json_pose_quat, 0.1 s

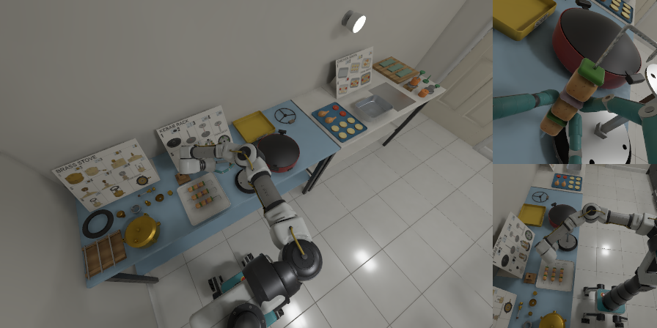R 626 -287 152, 2 -84 -54, -100 -3 1, 19, tips 0 -26 199, 7 7 197, -10 6 197. Base. Camera 41 -41 1130, 46 -27 -85, -50 -86 0
{"arm": {"position": [0.626, -0.287, 0.152], "rotation": [0.336, 0.633, -0.609, 0.338], "gripper": 0.019, "thumb": [0.000, -0.026, 0.199], "index": [0.007, 0.007, 0.197], "middle": [-0.010, 0.006, 0.197]}, "base": [0.000, 0.000, 0.000]}

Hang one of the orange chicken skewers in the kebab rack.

{"arm": {"position": [0.636, -0.326, 0.151], "rotation": [0.387, 0.603, -0.575, 0.394], "gripper": 0.004, "thumb": [0.000, -0.005, 0.193], "index": [0.008, -0.008, 0.194], "middle": [-0.012, -0.005, 0.196]}}
